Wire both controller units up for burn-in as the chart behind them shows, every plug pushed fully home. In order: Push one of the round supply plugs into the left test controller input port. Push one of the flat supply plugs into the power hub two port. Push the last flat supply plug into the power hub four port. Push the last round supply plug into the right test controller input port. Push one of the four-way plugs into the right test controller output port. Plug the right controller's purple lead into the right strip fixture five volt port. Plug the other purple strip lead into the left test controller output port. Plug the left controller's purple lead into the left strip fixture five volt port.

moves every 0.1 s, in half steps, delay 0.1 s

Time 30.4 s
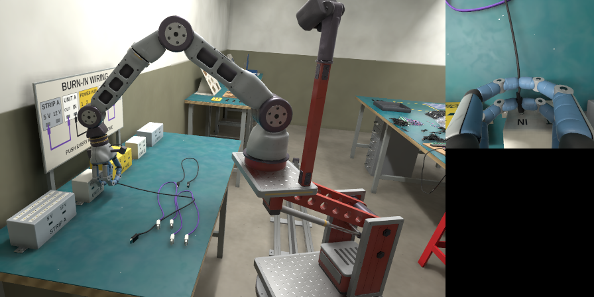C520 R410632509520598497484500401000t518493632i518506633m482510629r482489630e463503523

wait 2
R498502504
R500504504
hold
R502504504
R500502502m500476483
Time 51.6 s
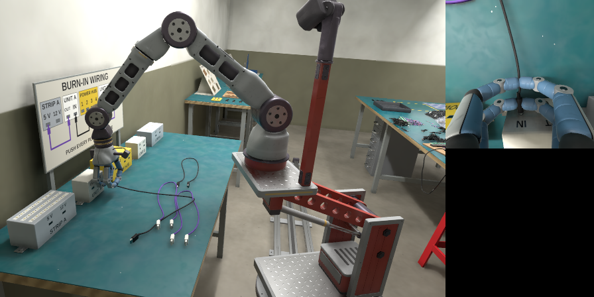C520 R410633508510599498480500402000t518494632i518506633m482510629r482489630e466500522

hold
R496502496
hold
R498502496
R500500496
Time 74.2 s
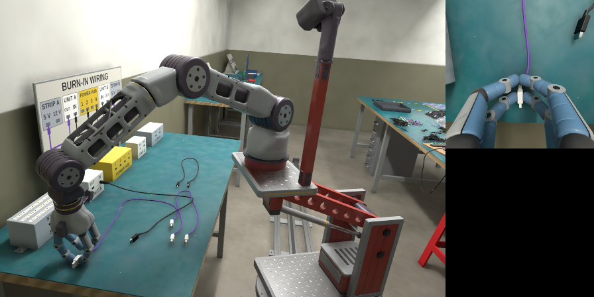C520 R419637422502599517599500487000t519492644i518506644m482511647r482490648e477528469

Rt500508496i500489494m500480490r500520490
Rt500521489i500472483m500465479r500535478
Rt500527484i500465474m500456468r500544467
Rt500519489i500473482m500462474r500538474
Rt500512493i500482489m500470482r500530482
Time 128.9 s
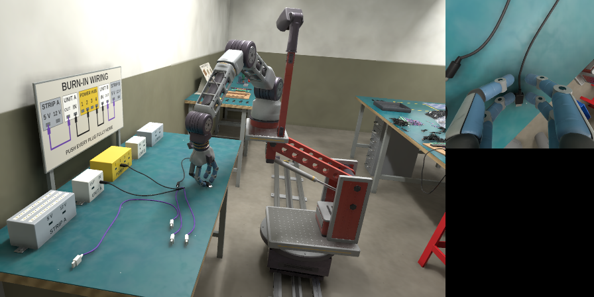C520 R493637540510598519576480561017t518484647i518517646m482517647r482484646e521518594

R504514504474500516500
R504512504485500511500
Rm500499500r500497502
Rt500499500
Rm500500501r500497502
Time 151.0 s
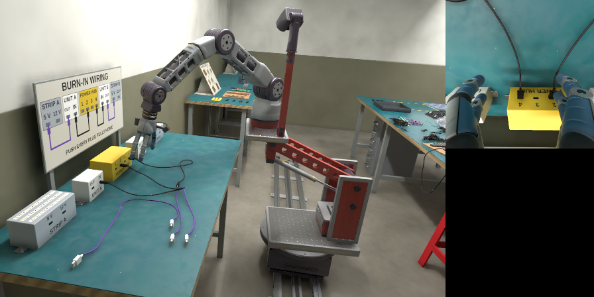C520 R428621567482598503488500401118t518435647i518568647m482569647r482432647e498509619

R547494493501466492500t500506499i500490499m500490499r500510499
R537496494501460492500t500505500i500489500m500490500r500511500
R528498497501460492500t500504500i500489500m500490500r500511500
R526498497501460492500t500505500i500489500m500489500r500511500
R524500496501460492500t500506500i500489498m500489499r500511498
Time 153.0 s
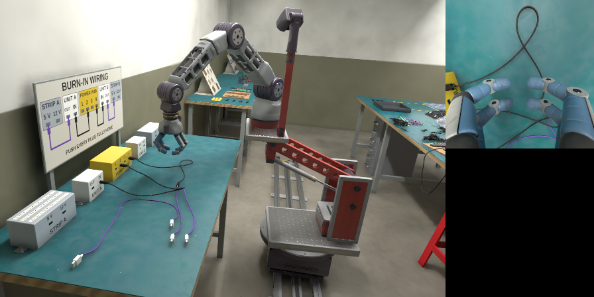C520 R457619560502600507597500477022t518479630i518518630m482517630r482482630e508503615

R533546487504470498500t500502501i500502501m500502501r500498501
R531552487502478500500t500502500
R525548490500484500500r500499500
R521542492500490500500
R515528495500494500500
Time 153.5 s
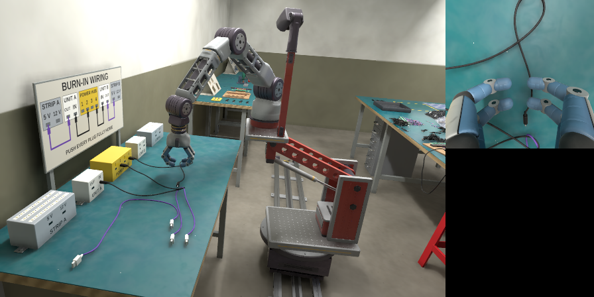C520 R465631557500599510600500500022t518481631i518519631m482519631r482481631e510508609

hold
R500502500
hold
hold
R502502478500506500500
R503506454500514500500
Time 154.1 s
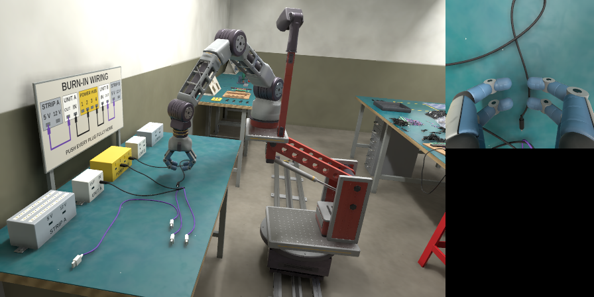C520 R467634557500599510600500502022t518481631i518519631m482519631r482481631e510509607

R504510440500516500500
R504512438498516502500
R504518442498516502500
R503526450500514500500
R501532468500508500500
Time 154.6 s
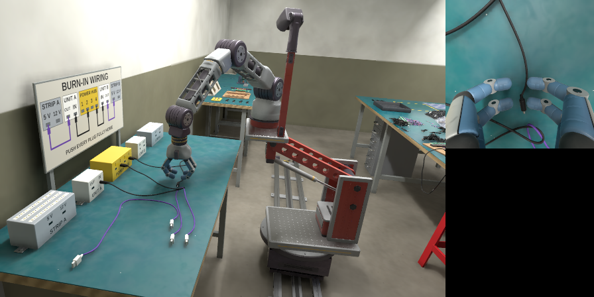C520 R468638541501600510599500487022t518481631i518519631m482519631r482481631e511519600

R501530488
R500518498
hold
R500504500
Rm500501501
Rt500502500i500498500m500499501r500501501
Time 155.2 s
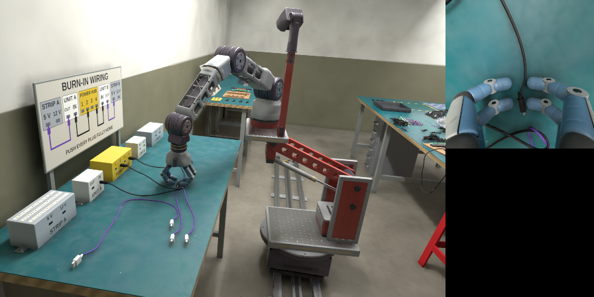C520 R468642538501600509599500485022t518481631i518519631m482518630r482481630e511526597

Rt500505500i500495500m500496501r500504501
Rt500505500
Rt500504500i500495500m500496501r500505501
Rt500503500i500495500m500496501r500505501
Rt500503500i500495500m500496500r500505500
Rt500503500i500495500m500495500r500505500
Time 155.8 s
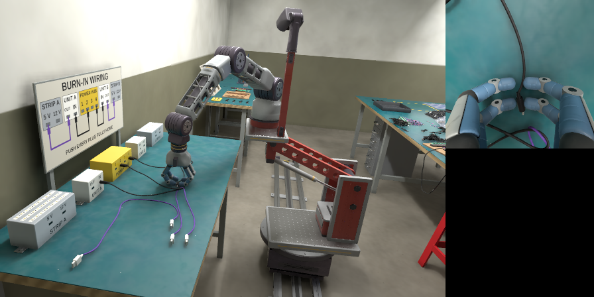C520 R468642538501600509599500485010t518487631i518513631m482514630r482487630e511526597

Rt500504500i500495500m500501500r500499500
Rt500504500i500495500m500501500r500499500
Rt500504500i500494499
Rt500504500i500494500
Rt500505499i500494499
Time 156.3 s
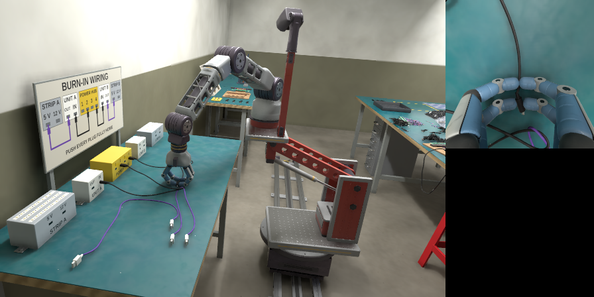C520 R468642538501600509599500485000t518492631i518507632m482513630r482487630e511526597

Ri500498499
Rt500508494i500487491m500491496r500510496
Rt500514488i500477482m500481488r500519488
Rt500519483i500471474m500474481r500526481
Rt500519484i500471475m500475483r500525482
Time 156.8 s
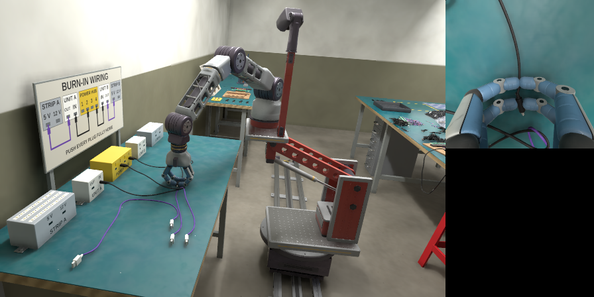C520 R468643538501600509599500485000t518493632i518507632m482511629r482489629e511526597

hold
hold
hold
hold
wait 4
R500472504500502500500
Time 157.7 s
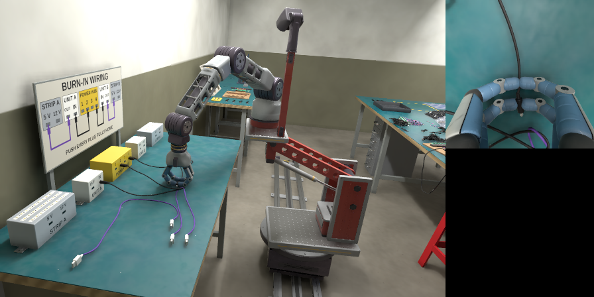C520 R468643538501600510599500485000t518494632i518506632m482510628r482489629e511526597

R495444512500508500500
R483424534500522500500i500471475
R471428565500540498500
R463442585500560500500
R461468591500572500500
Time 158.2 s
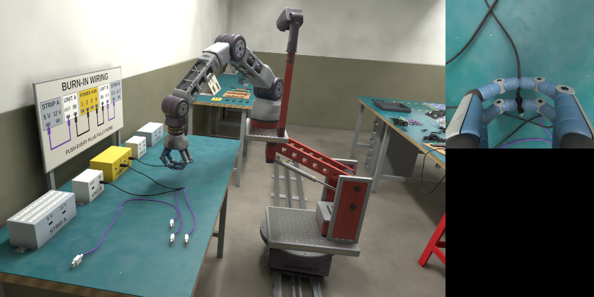C520 R464627548503600509593500463000t518494632i518506632m482510628r482489629e510514604

R461486587500578500500
R460496582500578500500
R460500580500578498500
R460502578500578500500
R458500578500578500500
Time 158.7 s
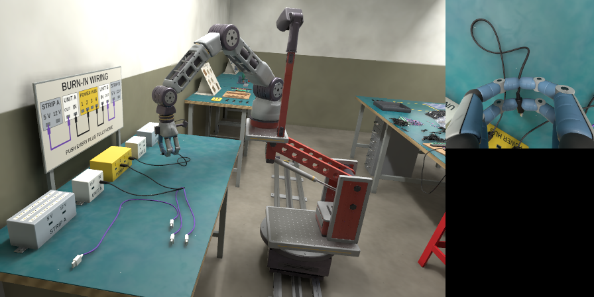C520 R454624569509600505551500414000t518494632i518506632m482510628r482489629e503505618

R456506578500578500500
R451522584500570500500
R448536583500558500500
R437538568500538500500
R435530546502518500500
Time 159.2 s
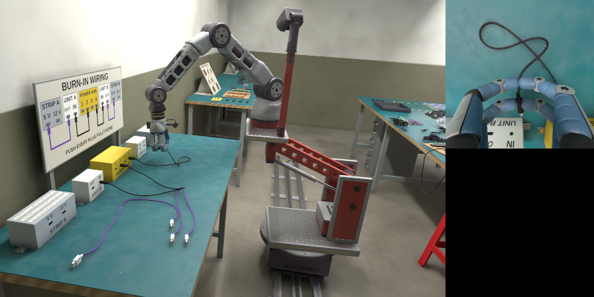C520 R440630592510599498483499401000t518494632i518506632m482510628r482489629e494503631

R443520525502506500500
R459510512500502500500
R478502504
R492500499500500502500
hold
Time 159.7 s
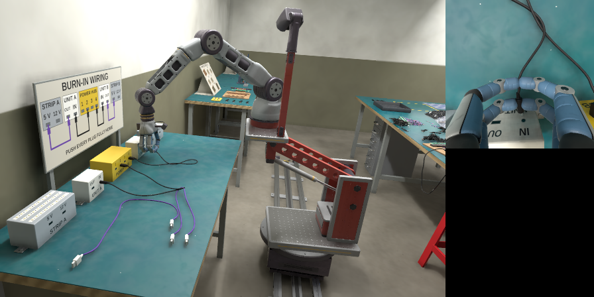C520 R428633597510599497478500403000t518493632i518506632m482510628r482489629e486511635

R500500500
hold
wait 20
R496498500500498500500
R494498501500494498500
R492498501
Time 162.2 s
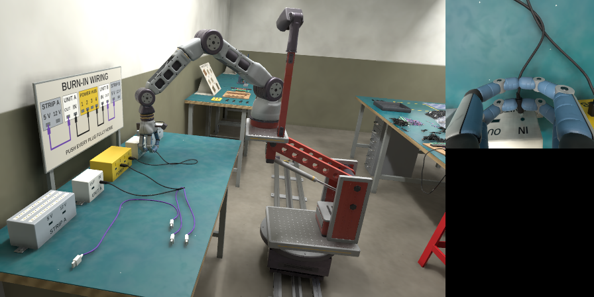C520 R428633597510600498479500402000t518493632i518506632m482510628r482489629e486511635

R490500501
R492500501
R492500501
R490500499
R490500499
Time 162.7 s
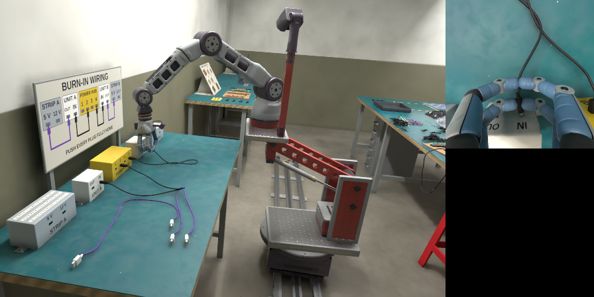C520 R426633597511599498480500402000t518493632i518506632m482509628r482489629e485512635

hold
R494498499
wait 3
R492498499
R488498501
R486498501
R484498500
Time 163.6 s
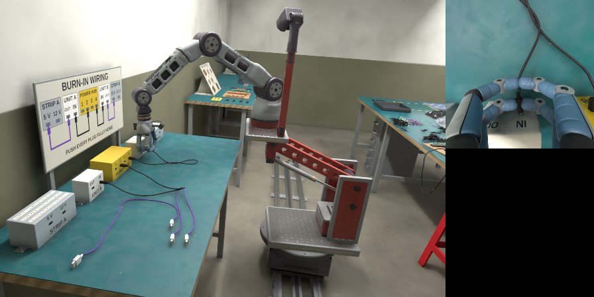C520 R425633597511599498480500402000t518493632i518506632m482509628r482489629e485513635

R482498502
R482498502
R480498502
hold
hold
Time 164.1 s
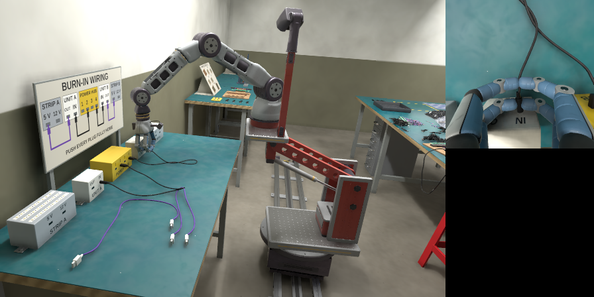C520 R424633597511599498480500402000t518493632i518506632m482509628r482489629e484514635

R496500500
R504500498
R504500498
hold
R502500500
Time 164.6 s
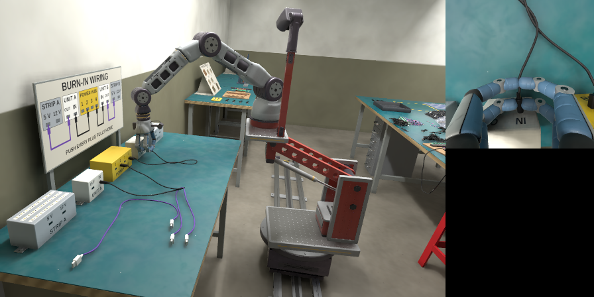C520 R424633597510599498480500402000t518493632i518506632m482509628r482489629e484514635

hold
Ri500471476m500477484
R502500500t500513488i500479483m500483489r500519488
R500500500t500501495i500496494m500496498r500506497
Rt500492498i500509498m500506502r500496501
Rt500491499i500511499m500507502r500495501
R500498500t500491501i500512501m500507502r500495501
R500496500t500496501i500506501
